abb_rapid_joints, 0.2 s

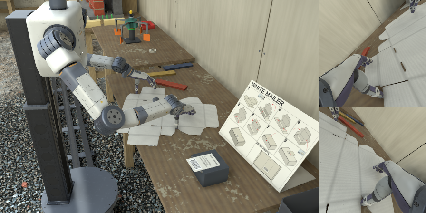R joints 36 27 -54 77 66 -37 -29, 592 -52 24, 13 18 -97, 56 80 22, 96, tips 17 -12 123, 21 106 124, 4 106 125, -13 107 122, -28 104 102. L joints -25 32 -9 122 -6 -47 39, 410 281 24, 23 2 -97, -97 -8 -23, 96, tips 14 8 123, 21 -106 124, 4 -106 125, -13 -107 122, -28 -104 102. Torso joints 762. Base. Camera 386 -1334 883, 6 85 -52, 100 -6 1
T_ROB_R: MoveAbsJ [36.2,26.7,-54.1,77.5,65.9,-37.5,-28.6], vmax, fine, tool0;
T_ROB_R: g_MoveTo 96.0;
T_ROB_R: Set_thumb [16.7,-12.0,122.7];
T_ROB_R: Set_index [21.1,105.7,124.2];
T_ROB_R: Set_middle [4.0,106.3,125.3];
T_ROB_R: Set_ring [-12.5,106.7,121.6];
T_ROB_R: Set_little [-28.1,104.4,102.2];
T_ROB_L: MoveAbsJ [-24.8,31.5,-9.0,121.8,-5.7,-46.5,39.5], vmax, fine, tool0;
T_ROB_L: g_MoveTo 96.0;
T_ROB_L: Set_thumb [14.1,8.0,122.7];
T_ROB_L: Set_index [21.1,-105.7,124.2];
T_ROB_L: Set_middle [4.0,-106.3,125.3];
T_ROB_L: Set_ring [-12.5,-106.8,121.6];
T_ROB_L: Set_little [-28.2,-104.4,102.2];
Set_torso [762.1];
Set_base [0.0,0.0,0.0];

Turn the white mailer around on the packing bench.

T_ROB_R: MoveAbsJ [40.4,20.7,-53.9,66.3,71.2,-36.9,-36.5], vmax, fine, tool0;
T_ROB_R: Set_thumb [14.7,-8.0,122.7];
T_ROB_R: Set_index [21.1,105.6,124.3];
T_ROB_R: Set_ring [-12.6,106.7,121.6];
T_ROB_L: MoveAbsJ [-27.5,27.8,-10.6,124.1,-10.8,-47.2,39.8], vmax, fine, tool0;
T_ROB_L: Set_thumb [16.5,11.1,122.5];
